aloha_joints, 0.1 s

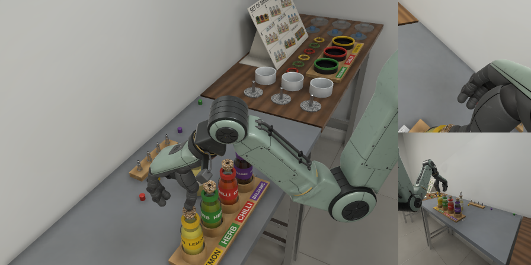R joints -46 9 129 -17 -104 19, 435 315 190, 0 0 -100, 95 31 0, 41, tips 19 26 149, 31 86 150, 8 86 150, -13 48 79. Torso joints 722. Base. Camera -27 702 810, 56 -58 -59, -75 -66 -6
[-0.811, 0.155, 2.260, -0.296, -1.820, 0.334, 0.35, 0.019, 0.026, 0.149, 0.031, 0.086, 0.150, 0.008, 0.086, 0.150, -0.013, 0.048, 0.079, 0.722, 0.000, 0.000, 0.000]

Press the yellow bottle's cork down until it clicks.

[-0.813, 0.136, 2.244, -0.298, -1.784, 0.344, 0.35, 0.019, 0.026, 0.149, 0.031, 0.085, 0.150, 0.008, 0.086, 0.150, -0.013, 0.049, 0.079, 0.722, 0.000, 0.000, 0.000]
